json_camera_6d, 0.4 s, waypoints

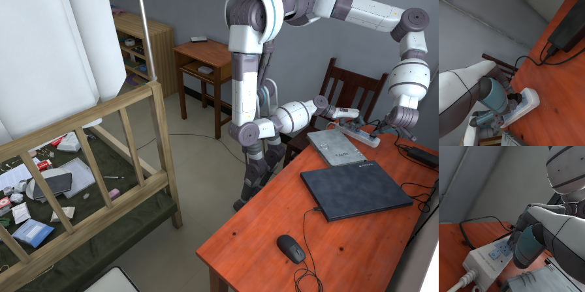R 721 -86 1454, 55 75 38, 76 -26 -59, 0, tips 30 54 100, 26 60 154, 8 54 93. L 785 -72 1386, -30 41 86, -70 51 -50, 4, tips 20 -41 152, 24 -77 154, 9 -55 78. Base. Camera 1323, -1 -77 -64
{"right": {"position": [0.721, -0.086, 1.454], "rotation": [0.342, -0.612, 0.713, 0.764, -0.260, -0.591], "gripper": 0.000, "thumb": [0.030, 0.054, 0.100], "index": [0.026, 0.060, 0.154], "middle": [0.008, 0.054, 0.093]}, "left": {"position": [0.785, -0.072, 1.386], "rotation": [0.645, 0.752, -0.133, -0.701, 0.513, -0.496], "gripper": 0.004, "thumb": [0.020, -0.041, 0.152], "index": [0.024, -0.077, 0.154], "middle": [0.009, -0.055, 0.078]}, "base": [0.000, 0.000, 0.000]}

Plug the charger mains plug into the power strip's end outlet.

{"right": {"position": [0.721, -0.082, 1.458], "rotation": [0.356, -0.611, 0.707, 0.763, -0.246, -0.598], "gripper": 0.000, "thumb": [0.031, 0.055, 0.100], "index": [0.027, 0.051, 0.150], "middle": [0.009, 0.054, 0.093]}, "left": {"position": [0.786, -0.060, 1.396], "rotation": [0.642, 0.757, -0.124, -0.701, 0.513, -0.495], "gripper": 0.000, "thumb": [0.023, -0.054, 0.149], "index": [0.025, -0.064, 0.151], "middle": [0.009, -0.055, 0.079]}, "base": [-0.001, 0.000, 0.000]}
